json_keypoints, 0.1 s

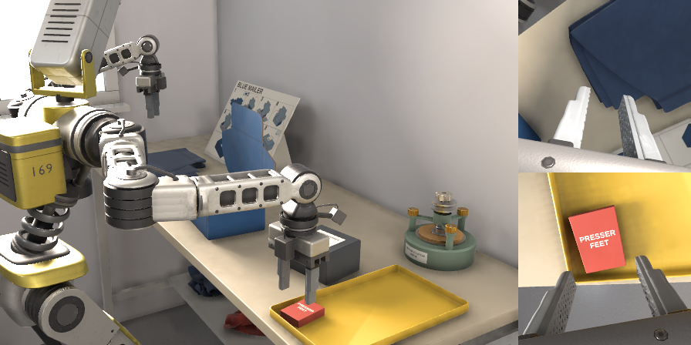R 166 -600 69, 0 1 -100, -6 -100 -1, 59. L 461 282 226, 1 -1 -100, 86 52 0, 30. Base. Camera -563 -1255 612, 66 68 -31, 72 -70 0
{"right": {"points": [166.2, -601.0, 188.7, 168.4, -560.6, 69.0, 163.4, -639.8, 68.4]}, "left": {"points": [460.4, 282.5, 345.6, 482.7, 294.5, 225.7, 440.1, 268.7, 225.5]}, "base": [0.0, 0.0, 0.000]}

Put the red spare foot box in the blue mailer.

{"right": {"points": [168.2, -598.7, 172.7, 170.1, -559.7, 52.5, 165.9, -638.9, 52.9]}, "left": {"points": [460.4, 282.2, 345.7, 482.7, 294.3, 225.8, 440.2, 268.5, 225.7]}, "base": [0.0, -0.1, 0.000]}
